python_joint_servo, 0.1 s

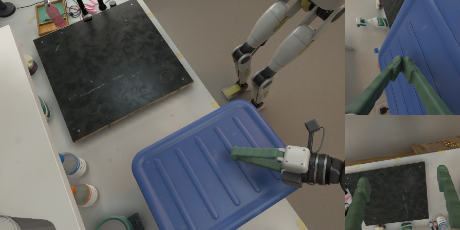R joints 165 9 -104 105 -71 46 -172, 432 -46 443, 0 0 -100, 0 100 0, 124. L joints 69 65 -31 81 -60 21 139, 672 449 255, 54 -66 -51, -32 40 -86, 0. Torso joints 490. Camera 868 507 839, -17 -37 -91, -87 49 -4
right.servo_j([2.875, 0.163, -1.818, 1.832, -1.231, 0.809, -3.010])
right.gripper.move(0.124)
left.servo_j([1.206, 1.136, -0.548, 1.418, -1.040, 0.371, 2.422])
left.gripper.move(0.000)
torso.move(0.490)

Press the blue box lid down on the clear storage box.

right.servo_j([2.874, 0.163, -1.815, 1.836, -1.230, 0.809, -3.005])
left.servo_j([1.283, 1.070, -0.588, 1.298, -1.119, 0.364, 2.326])
